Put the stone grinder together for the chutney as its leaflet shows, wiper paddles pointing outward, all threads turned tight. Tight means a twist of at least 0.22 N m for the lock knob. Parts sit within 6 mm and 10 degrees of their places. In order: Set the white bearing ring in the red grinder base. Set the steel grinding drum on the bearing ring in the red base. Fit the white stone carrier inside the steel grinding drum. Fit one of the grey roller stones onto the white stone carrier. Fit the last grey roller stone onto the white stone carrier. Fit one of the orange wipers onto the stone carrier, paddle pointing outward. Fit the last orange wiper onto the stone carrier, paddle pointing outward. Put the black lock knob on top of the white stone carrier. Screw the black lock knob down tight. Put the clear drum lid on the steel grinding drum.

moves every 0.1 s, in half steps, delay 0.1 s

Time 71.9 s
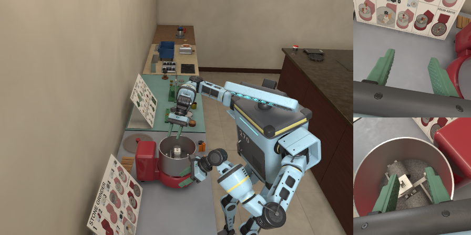C534 R503736544472570435408500539042e537706653 L511736465429571504506500600054e601732415

B487537446
B487536448
B487535450
B487533453
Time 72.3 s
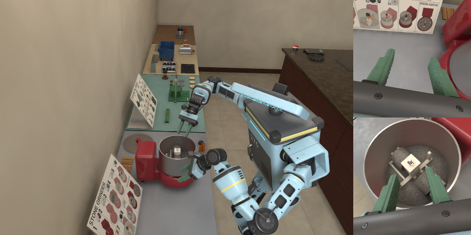C534 R516736551462570440416500554042e568706653 L511736472431571516523500597054e591732408

B488530456
B490527460
B491523466
B492519472
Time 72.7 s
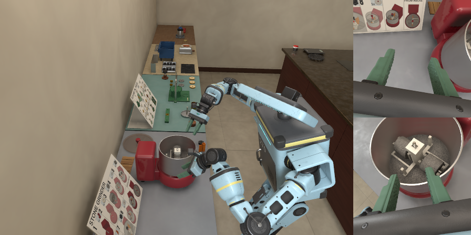C534 R527736555454570446424500565042e593706650 L512736478434571525535500594054e583732404

B494514479
B496510485
B498505492
hold
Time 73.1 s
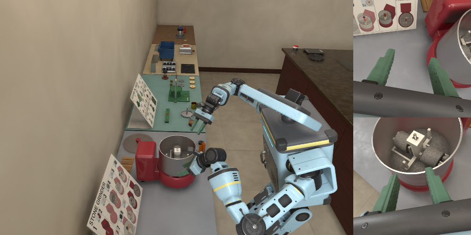C534 R532736557451570449428500569042e606706647 L513736480435570529541500591054e578732402

hold
hold
hold
hold
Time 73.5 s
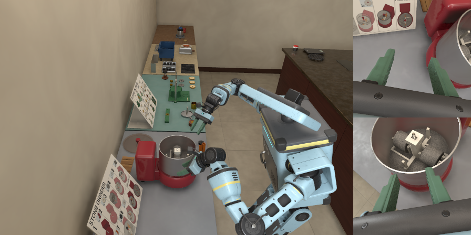C534 R532736557451570449428500569042e606706647 L513736481435571529541500591054e578732402

R513524504507490495500
R526552508514480489500
R537576514522470486500
R546592516527462483500
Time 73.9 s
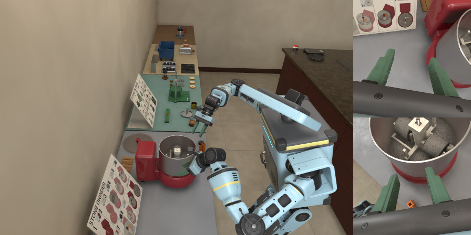C534 R536744558460577450421499561042e606707647 L513736481435571529541500591054e578732402

R552602517531458482500
R552604519532458484500e482514489
R548600520532458486500e477512486
R542592517531462490500
